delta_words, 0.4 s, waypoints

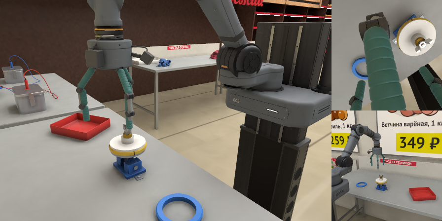R -129 228 561, 0 100 0, -61 0 79, 128. Base. Camera 444, 0 34 94, 100 -1 0

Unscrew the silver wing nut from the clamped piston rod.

R right 1 near 1 B498401501
